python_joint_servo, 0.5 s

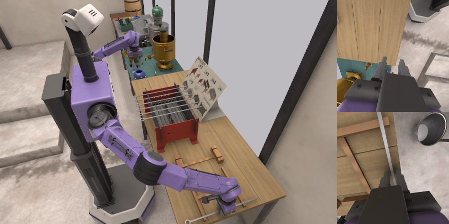R joints 105 67 37 67 -48 -67 9, 484 -578 24, 0 0 -100, 0 -100 0, 21. L joints 138 114 61 125 -35 -149 -16, 324 473 232, 0 0 -100, -100 1 0, 35. Torso joints 736. Base. Camera 163 -889 991, 20 71 -67, 95 -30 -3
right.servo_j([1.830, 1.163, 0.651, 1.171, -0.835, -1.175, 0.154])
right.gripper.move(0.021)
left.servo_j([2.405, 1.988, 1.068, 2.175, -0.607, -2.598, -0.272])
left.gripper.move(0.035)
torso.move(0.736)
base.move(0.000, 0.000, 0.000)

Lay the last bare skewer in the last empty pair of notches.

right.servo_j([1.910, 1.188, 0.631, 1.236, -0.867, -1.219, 0.218])
right.gripper.move(0.000)
left.servo_j([2.405, 1.991, 1.070, 2.176, -0.606, -2.600, -0.273])
